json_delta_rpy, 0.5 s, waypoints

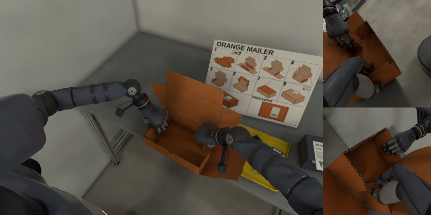R 542 -105 910, 36 3 -93, -9 100 0, 0, tips 24 39 124, 21 50 125, 5 43 121, -12 42 120, -27 49 109. L 500 110 895, 0 6 -100, 5 100 6, 11, tips 16 -37 123, 20 -63 125, 4 -64 125, -12 -64 120, -27 -61 109. Base. Camera 110 -223 1675, 51 37 -78, 51 -86 -7

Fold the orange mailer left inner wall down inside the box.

{"right": {"position": {"x": -1.6, "y": -0.6, "z": -16.1}, "rotation": {"roll": -0.3, "pitch": 0.9, "yaw": 0.4}, "thumb": {"thumb_x": -2.0, "thumb_y": 32.0, "thumb_z": -16.2}, "index": {"index_x": -2.1, "index_y": -20.9, "index_z": -10.2}, "middle": {"middle_x": -0.8, "middle_y": -0.9, "middle_z": -0.5}, "ring": {"ring_x": 0.6, "ring_y": -0.9, "ring_z": -0.9}, "little": {"little_x": -0.1, "little_y": 0.0, "little_z": 0.0}}, "left": {"position": {"x": 2.6, "y": -2.1, "z": -6.4}, "rotation": {"roll": 17.3, "pitch": -0.4, "yaw": 0.1}, "grip": 0.01, "thumb": {"thumb_x": 3.1, "thumb_y": -27.5, "thumb_z": -13.0}, "index": {"index_x": 1.0, "index_y": 16.5, "index_z": -6.5}, "middle": {"middle_x": 0.3, "middle_y": 10.2, "middle_z": -4.7}, "ring": {"ring_x": 0.1, "ring_y": 1.8, "ring_z": -0.4}, "little": {"little_x": 0.3, "little_y": 0.9, "little_z": -0.2}}}
